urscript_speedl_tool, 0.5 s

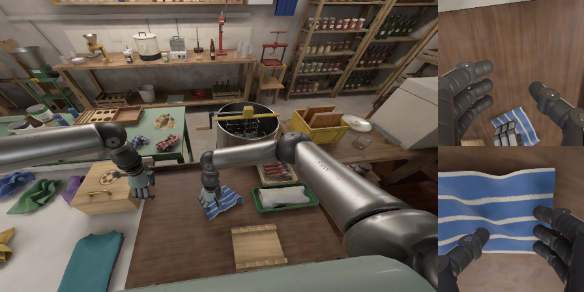R -34 739 311, 0 100 1, -85 1 -53, 49, tips 0 -34 145, 23 33 147, 0 33 147, -23 33 146. L -300 591 300, 0 100 0, 7 0 100, 40, tips 0 30 145, 23 -28 147, 0 -28 147, -23 -28 147. Base. Camera 777, 0 73 69, 100 0 0

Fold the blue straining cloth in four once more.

speedl(in_tool([0.002, 0.001, 0.033, -0.01, 0.02, -0.02]), a=5) # right
rq_move(155) # right
set_thumb([0.000, 0.000, 0.000]) # right
set_index([0.000, 0.000, 0.000]) # right
set_middle([0.000, 0.000, 0.000]) # right
set_ring([0.000, 0.000, 0.000]) # right
speedl(in_tool([0.000, 0.000, 0.000, 0.00, 0.00, 0.00]), a=5) # left
rq_move(174) # left
set_thumb([0.000, 0.000, 0.000]) # left
set_index([0.000, 0.000, 0.000]) # left
set_middle([0.000, 0.000, 0.000]) # left
set_ring([0.000, 0.000, 0.000]) # left
set_base([0.000, 0.000, 0.000])
